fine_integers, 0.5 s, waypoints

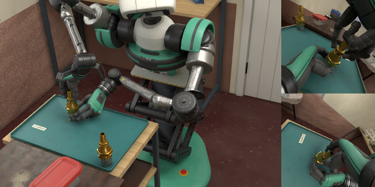R 488 -165 113, 0 -1 -100, -28 -96 1, 28, tips 15 26 124, 24 70 125, 6 67 125, -10 43 56, -22 42 51. L 488 -162 33, 46 -73 -50, -84 -54 1, 33, tips 15 -24 124, 23 -72 125, 6 -72 125, -10 -43 56, -22 -42 51. Base. Camera 1493 730 1019, -71 -41 -57, -47 88 -6
48798,-16543,11264,30987,-4475,-29,2775,1491,2559,12402,2443,6983,12535,584,6683,12512,-980,4308,5604,-2192,4194,5099,48772,-16206,3337,20823,-11285,11925,3273,1515,-2392,12410,2343,-7181,12476,553,-7150,12492,-1023,-4334,5585,-2195,-4194,5088,0,0,0

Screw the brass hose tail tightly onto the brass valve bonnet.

48719,-16582,11602,28503,13159,-151,4157,1497,1888,12402,2343,7445,12539,591,7532,12510,-978,4102,6382,-2134,3886,5934,48758,-16265,3339,20822,-11323,11978,1802,1458,-4207,11917,2271,-6184,12268,526,-6278,12263,-1074,-4367,5519,-2153,-4188,5092,0,9,2
